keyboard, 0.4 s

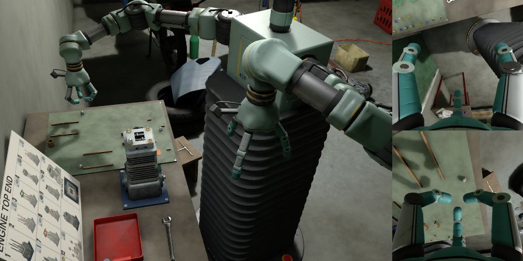R -435 888 1257, 1 100 0, 58 0 82, 25, tips 0 -20 132, 18 10 132, -18 10 133. L 145 585 641, 0 100 0, -51 0 86, 142, tips 0 82 147, 71 -41 147, -71 -41 147. Base. Camera 971, 2 63 77, 100 -3 0

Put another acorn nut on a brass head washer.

R> a7 f38 w11 q1
